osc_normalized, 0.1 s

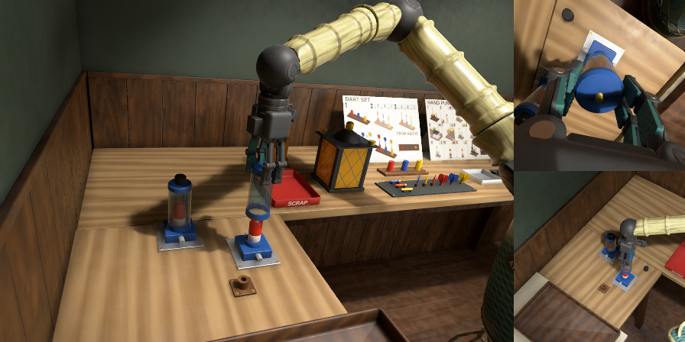R 704 -146 226, 0 1 -100, -59 81 1, 55. Camera 683 576 550, 5 -91 -41, -99 -10 11

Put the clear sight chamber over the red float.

[-0.003, 0.009, -0.041, 0.000, 0.000, 0.015, 0.20]
